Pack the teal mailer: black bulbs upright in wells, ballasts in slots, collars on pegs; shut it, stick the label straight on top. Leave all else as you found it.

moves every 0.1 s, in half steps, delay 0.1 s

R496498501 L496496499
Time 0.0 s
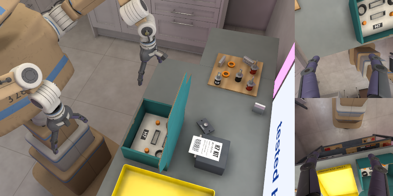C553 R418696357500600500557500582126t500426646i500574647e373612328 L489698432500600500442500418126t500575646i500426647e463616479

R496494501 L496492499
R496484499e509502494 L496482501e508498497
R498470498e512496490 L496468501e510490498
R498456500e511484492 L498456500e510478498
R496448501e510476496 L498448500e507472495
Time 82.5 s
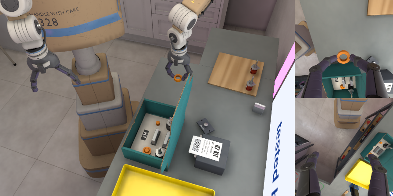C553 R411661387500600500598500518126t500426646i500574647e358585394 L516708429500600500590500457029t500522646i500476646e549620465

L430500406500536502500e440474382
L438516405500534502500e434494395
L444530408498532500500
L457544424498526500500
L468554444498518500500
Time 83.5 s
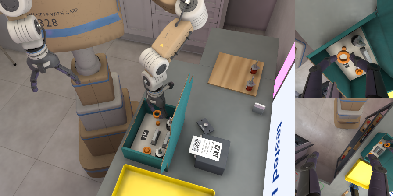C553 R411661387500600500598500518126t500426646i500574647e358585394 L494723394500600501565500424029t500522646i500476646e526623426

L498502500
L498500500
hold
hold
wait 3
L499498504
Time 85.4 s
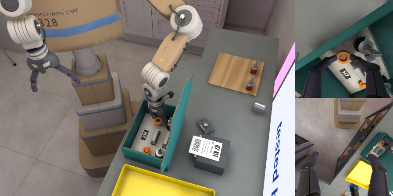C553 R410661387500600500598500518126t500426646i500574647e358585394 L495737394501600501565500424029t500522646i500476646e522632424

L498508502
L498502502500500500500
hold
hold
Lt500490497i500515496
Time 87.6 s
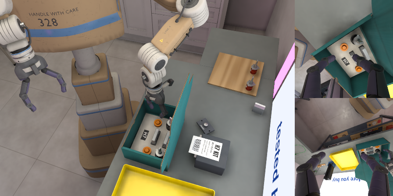C553 R408658370520594471565509575092t500444646i500552647e343576397 L494715395500600499563499423044t500531646i500470647e527619427

R486486450477434473500t500507500i500488500 L463416522489522522500
R487486445481434471500t500508500i500488500 L458424527485532529500
R486486440485434468500t500508500i500488500 L458438527484538537500
R488486439488436467500t500508500i500488500 L464454524485538541500
R488486437492434465500t500508500i500488500 L465456522488536538500
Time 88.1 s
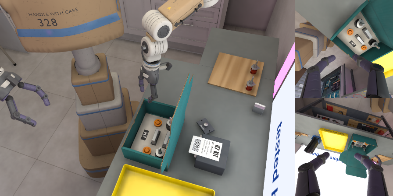C553 R406655355558579479514515598063t500455646i500534647e316590394 L484694400478597491544502410044t500531646i500470647e538611440

R488488443494440466500t500511500i500495500 L466458518491530532500
R490492463496460476500t500512500i500495500 L478472512495518521500
Rt500512500i500497500
Rt500502500i500498500 L499496504
Rt500506498i500487496
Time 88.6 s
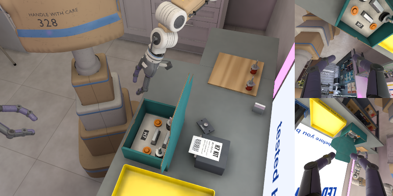C553 R405652344578563506477521595036t500471646i500523647e316600390 L477686403454588491523503403044t500531646i500470647e544613450

Rt500505500i500499500 L498498502
Rt500507499i500492498
Rt500502501i500505502 L498500500
R499496504
L498500502
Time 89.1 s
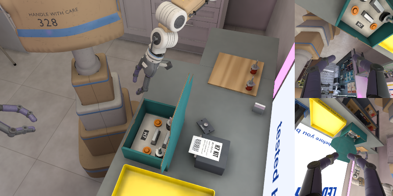C553 R405652344578562505477521595022t500478645i500517645e315600390 L477686403454588492523503403044t500531646i500470647e544613450

hold
hold
Ri500501500
B501499502
B503497509
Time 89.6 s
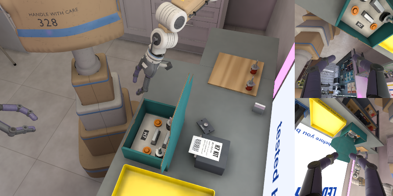C553 R405652344578563505477521595028t500477646i500522647e315600390 L477687403454588492524503403044t500531646i500470647e544613450

B505493518
B508489528
B512486538
B515482548
B517479555
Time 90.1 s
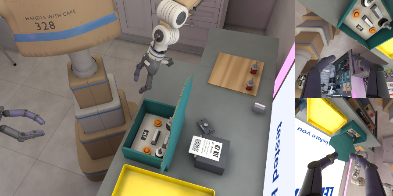C553 R413652339577563513468521592028t500477646i500522647e319600378 L479687405455588487533503406044t500531646i500470647e542613457

B520477561
B522475567
B523474573
B524472576
B526471580
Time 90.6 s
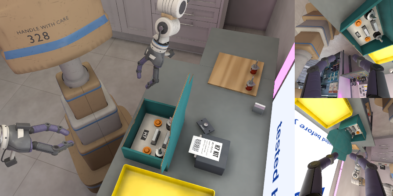C553 R436652330571563532446521582028t500477646i500522647e334600347 L484687411460588476556503417044t500531646i500470647e532613476

B526471580
B526471580
B526470580
B525472577
B523474572
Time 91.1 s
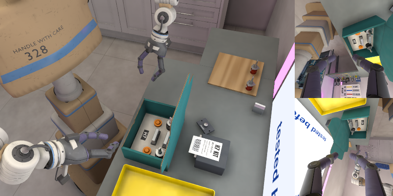C553 R466652328559563552424520562028t500477646i500522647e364600313 L487687418469588465578503437044t500531646i500470647e514613495

R497496505 B522475568
B520477563
B518479556
B515482548
B512485539
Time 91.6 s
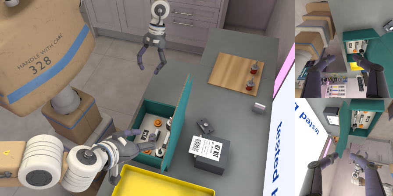C553 R489652332545563564412520542028t500477646i500522647e395600293 L488687425478588459590503457044t500531646i500470647e496613506

B509489529
B506493519
B503497509
hold
hold
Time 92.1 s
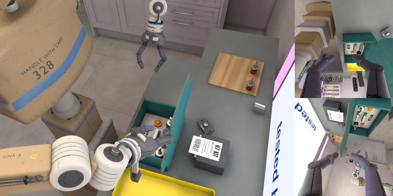C553 R496652335540563567409521535028t500477646i500522647e408600287 L488687427481588457593503465044t500531646i500470647e488613510

hold
hold
R512506510500500502500
R524514524501498504500
R529518530501498506500
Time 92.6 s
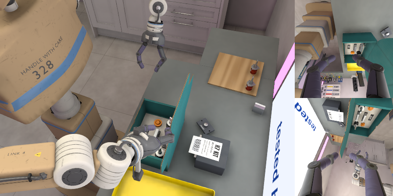C553 R498653336539563567408519535028t500477646i500522647e410600288 L488687427481588457593503464044t500531646i500470647e488613510

R529516528
R520518525500500502500
R512518524
R508518523
R507514519
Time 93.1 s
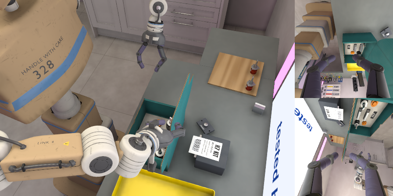C553 R505659344536564568407516534028t500477646i500522647e419604295 L488687428481588457593503464044t500531646i500470647e488613510

R502510512
hold
hold
R496496499
hold
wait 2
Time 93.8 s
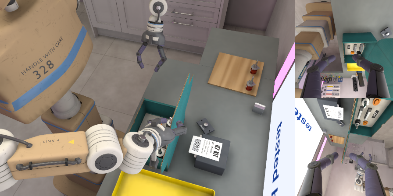C553 R506661346537564568407517534028t500477646i500522647e420605296 L489687428481588457593503464044t500531646i500470647e488613510

R496496499
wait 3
Rt500505500i500495500
hold
Rt500505500i500495500
Rt500505500i500494500
Rt500505500i500494500
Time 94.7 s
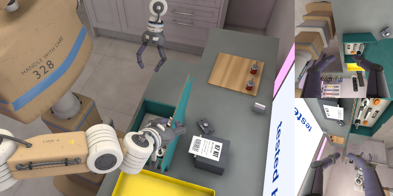C553 R506661345537564568407517534018t500483646i500517647e420605296 L488687428481588457593503464044t500531646i500470647e488613510

Rt500505500i500494500
Rt500505500i500494500
Rt500505500i500494500
Rt500505500i500494500
Rt500505500i500495500
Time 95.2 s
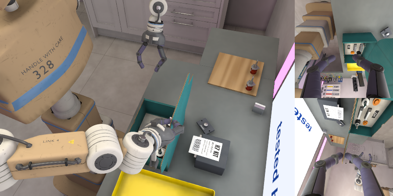C553 R506661345537564568407517534002t500490646i500509647e420605296 L488687428481588457593503464044t500531646i500470647e488613510

Rt500503498i500494497
Rt500509495i500485492
Rt500514492i500477487
Rt500516492i500477487
Ri500477487
R490498502499500492500 L512494498t500495500i500505500
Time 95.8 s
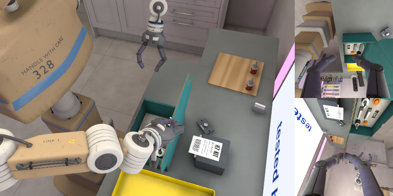C553 R506661346536564568407517534000t500492646i500506646e420605296 L489687428481588457593503464044t500531646i500470647e488613510

R481500505492500477500 L537492494
R471502509488500467500 L563486491t500495500i500505500
R469506509488500465500 L584480492t500495500i500505500
R469510509488500464500 L596476492t500497499i500505499
R471516509488500465500 L598476494500498498500t500498500i500502500
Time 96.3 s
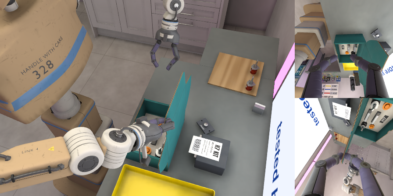C553 R501661347551558563415541532000t500492646i500506646e412606288 L504684426480588457593503464031t500524646i500476647e491612505

R469524509486500466500 L596478490t500496499i500507498
R469530509486500466500i500479489 L590486481t500501500i500499500
R473536507486500466500e479536483 L581494476t500497500i500506499
R477544506487500468500i500479489 L565500477t500501501i500497501
R479548506484500466500 L544502485i500498501
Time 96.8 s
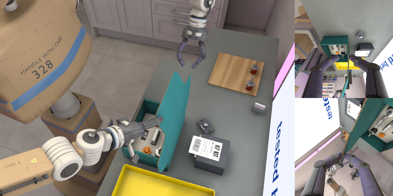C553 R495665350569544557434571525000t500490646i500503645e403612281 L529681422481588457594503465023t500521645i500481645e496608486

R483544505486500466500 L519500493
R483540505486500466500 Lt500501500
R487538504486500466500
R490538502486500464500i500479487
R494540501486502464500 L496498501
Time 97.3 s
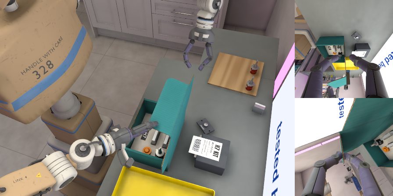C553 R492674351581527552460590515000t500490646i500504646e399627279 L533681421481588457594503465027t500522646i500479646e497607478

R498542498486502464500
R502540498486500464500e510564525
R502532498489500471500
hold
hold
